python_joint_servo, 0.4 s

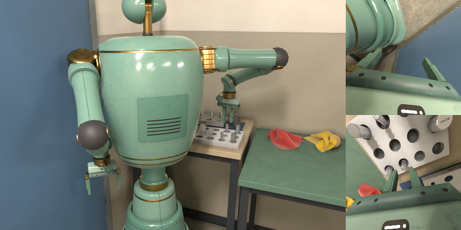R joints 82 104 -109 126 -128 74 -123, 237 -468 941, 0 0 -100, 78 62 0, 30. L joints -59 0 -8 130 15 -80 29, 33 205 775, 0 0 -100, 0 100 0, 110. Torso joints 407. Base. Camera -1053 256 1448, 90 -29 -31, -31 -95 0
right.servo_j([1.424, 1.812, -1.909, 2.196, -2.240, 1.295, -2.154])
right.gripper.move(0.030)
left.servo_j([-1.028, -0.006, -0.132, 2.271, 0.268, -1.397, 0.501])
left.gripper.move(0.110)
torso.move(0.407)
base.move(0.000, 0.000, 0.000)

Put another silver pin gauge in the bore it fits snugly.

right.servo_j([1.415, 1.803, -1.913, 2.186, -2.235, 1.283, -2.150])
